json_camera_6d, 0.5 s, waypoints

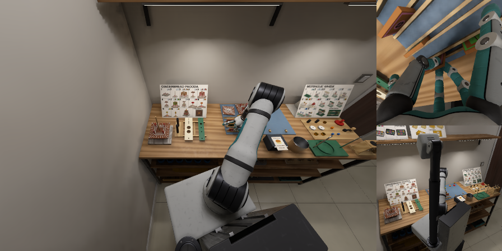R 398 28 1061, -13 54 83, 0 84 -55, 4, tips 0 -9 147, 101 -33 139, 6 9 146, -6 8 147, -101 -33 139. Base. Camera 1761, 0 -62 -79
{"arm": {"position": [0.398, 0.028, 1.061], "rotation": [0.992, 0.066, 0.107, 0.003, 0.837, -0.548], "gripper": 0.004, "thumb": [0.000, -0.009, 0.147], "index": [0.101, -0.033, 0.139], "middle": [0.006, 0.009, 0.146], "ring": [-0.006, 0.008, 0.147], "little": [-0.101, -0.033, 0.139]}, "base": [0.000, 0.000, 0.000]}

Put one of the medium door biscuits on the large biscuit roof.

{"arm": {"position": [0.398, 0.010, 1.040], "rotation": [0.987, -0.022, 0.159, 0.104, 0.841, -0.531], "gripper": 0.002, "thumb": [0.000, 0.009, 0.135], "index": [0.092, -0.029, 0.144], "middle": [-0.004, -0.005, 0.135], "ring": [0.005, -0.009, 0.134], "little": [-0.092, -0.030, 0.144]}, "base": [0.000, 0.000, 0.000]}
